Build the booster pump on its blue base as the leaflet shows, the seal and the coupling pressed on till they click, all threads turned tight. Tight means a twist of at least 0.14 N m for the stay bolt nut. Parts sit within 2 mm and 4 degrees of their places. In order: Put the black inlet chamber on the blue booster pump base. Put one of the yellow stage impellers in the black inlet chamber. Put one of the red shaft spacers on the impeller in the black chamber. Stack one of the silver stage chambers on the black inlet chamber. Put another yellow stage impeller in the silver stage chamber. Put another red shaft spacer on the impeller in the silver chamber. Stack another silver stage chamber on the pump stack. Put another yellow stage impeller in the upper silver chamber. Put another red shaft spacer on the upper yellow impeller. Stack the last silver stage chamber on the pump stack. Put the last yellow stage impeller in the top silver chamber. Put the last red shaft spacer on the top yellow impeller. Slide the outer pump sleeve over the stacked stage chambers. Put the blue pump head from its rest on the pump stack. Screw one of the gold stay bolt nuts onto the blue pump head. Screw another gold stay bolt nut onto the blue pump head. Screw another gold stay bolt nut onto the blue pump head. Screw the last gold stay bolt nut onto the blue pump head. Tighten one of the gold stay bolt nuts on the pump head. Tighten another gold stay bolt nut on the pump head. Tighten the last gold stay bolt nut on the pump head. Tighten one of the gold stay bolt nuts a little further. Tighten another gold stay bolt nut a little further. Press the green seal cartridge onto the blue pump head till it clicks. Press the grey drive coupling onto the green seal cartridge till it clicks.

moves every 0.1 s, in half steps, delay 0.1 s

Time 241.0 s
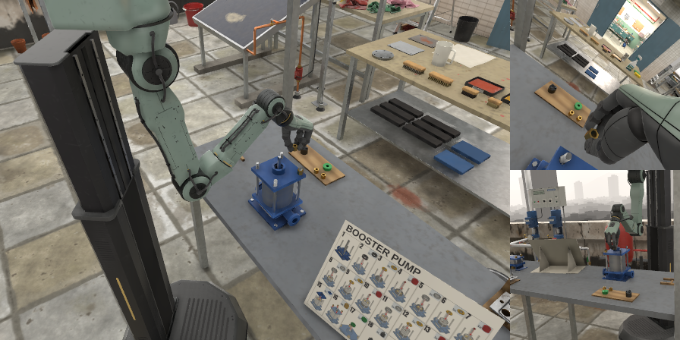C541 R530698516502600500580499560011t519541648i531571650m508570649r486552567e445691457

R413474455501466504500t503511497
R418482458499464504500
R429490464498464502500
R443502471498464502500
R455512479499462504500
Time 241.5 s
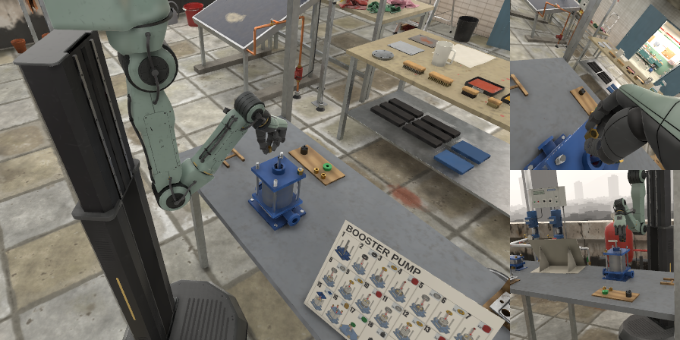C541 R507693505502600501556498583011t519541648i532571650m508570649r486552567e432691450

R468522484499462504500
R481530490498468502500
R491532496500476502500
R496526499500486502500
hold
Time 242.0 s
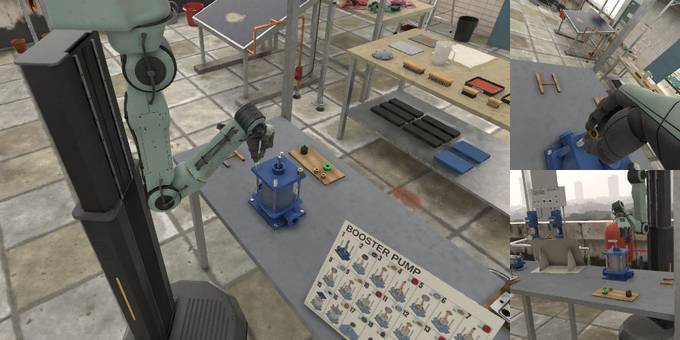C541 R500699502500600501529499596011t519541648i532571650m508570649r486552567e429691449

Rt503507498i498493498m500499500
R502500500
hold
R502504500t502508498
R502510500498498500500
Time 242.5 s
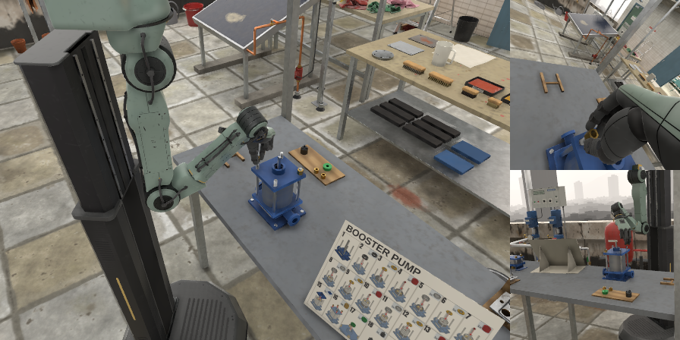C541 R501700502500600501529499596012t520540648i531572651m508570650r486552567e429691449

R502516500
R502516500
R500512500
hold
hold
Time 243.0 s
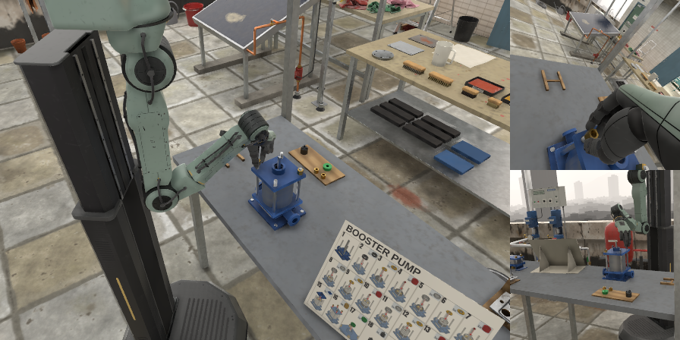C541 R501704502500600500528500596012t520540648i531572651m508570650r486552567e427691449

hold
R500510500
R500520498t501506499i499495499
Rt500502500i500498500m500499500
R500500500t500499500i500500499m500501500
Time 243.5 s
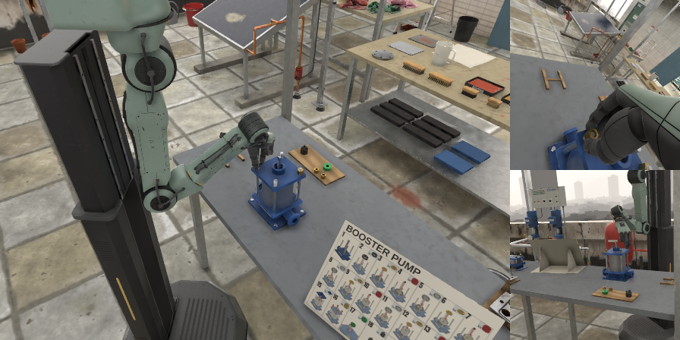C541 R501706502500600500528500596012t520541649i531573651m508570650r486552567e426691449

Ri500500499
Rt500499500i500501500m500501500
Rt500499500m500501500
Rt500497500i499503500m500503500
R498500502t500493500i499507499m500508500r500499504
R491502524t500493500m500508500r500499506
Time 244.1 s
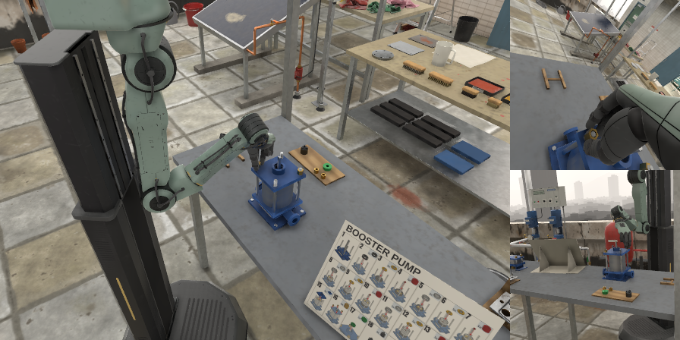C541 R501706502500600500528500596021t519536649i531576650m508575650r486551568e426691449

R486504548t500496500r500499506
R497504554r500499507
R518502547m500501500r500499506
R538500525t498506499r500498505
R547500498t496504499
